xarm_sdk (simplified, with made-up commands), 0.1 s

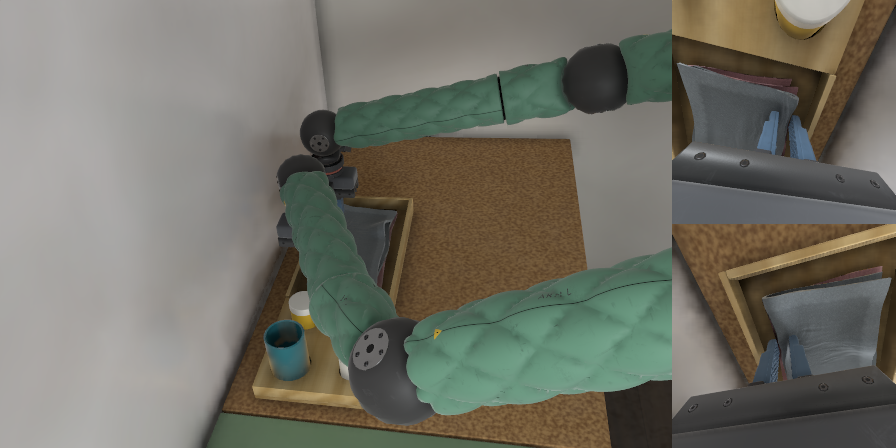R 1008 -17 40, 0 0 -100, -88 -47 0, 16. L 931 128 40, 0 0 -100, 88 47 0, 16. Base. Camera 199 801 875, 56 -57 -59, -76 -64 -10
right.set_servo_cartesian([1008.0, -17.1, 39.9, 179.9, 0.2, -61.7])
right.set_gripper_position(126)
left.set_servo_cartesian([930.6, 128.0, 40.2, 179.9, -0.1, 118.3])
left.set_gripper_position(126)
base.move(0.0, 0.0, 0.0)

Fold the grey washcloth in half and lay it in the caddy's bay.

right.set_servo_cartesian([1009.0, -16.9, 47.2, 180.0, 0.1, -61.7])
left.set_servo_cartesian([930.8, 127.8, 46.9, 179.9, -0.2, 118.3])
